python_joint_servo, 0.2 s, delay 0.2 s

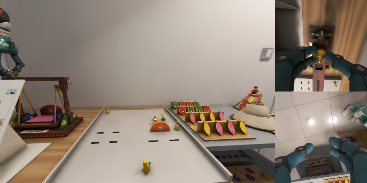R joints 5 146 -4 104 -35 71 56, 363 -407 328, 1 1 -100, -65 76 0, 29, tips 0 -24 145, 12 23 146, -12 23 147. L joints 77 137 -96 65 -59 88 -8, 55 775 285, 0 -1 -100, 65 76 -1, 16, tips 0 17 144, 12 -16 146, -12 -16 146. Torso joints 477. Base. Head 46 11. Camera 173 67 286, 68 70 -20, 72 -70 0
right.servo_j([0.080, 2.546, -0.064, 1.812, -0.613, 1.232, 0.973])
right.gripper.move(0.029)
right.move_thumb(0.000, -0.024, 0.145)
right.move_index(0.012, 0.023, 0.146)
right.move_middle(-0.012, 0.023, 0.147)
left.servo_j([1.344, 2.400, -1.668, 1.134, -1.036, 1.527, -0.147])
left.gripper.move(0.016)
left.move_thumb(0.000, 0.017, 0.144)
left.move_index(0.012, -0.016, 0.146)
left.move_middle(-0.012, -0.016, 0.146)
torso.move(0.477)
base.move(0.000, 0.000, 0.000)
head.move(0.798, 0.200)

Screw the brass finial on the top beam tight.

right.servo_j([0.084, 2.547, -0.066, 1.812, -0.613, 1.233, 0.974])
right.gripper.move(0.030)
right.move_thumb(0.000, -0.024, 0.146)
left.servo_j([1.457, 2.413, -1.678, 1.149, -1.126, 1.567, -1.087])
left.gripper.move(0.001)
left.move_thumb(0.000, -0.001, 0.136)
left.move_index(0.012, -0.003, 0.140)
left.move_middle(-0.012, -0.002, 0.141)
head.move(0.796, 0.200)
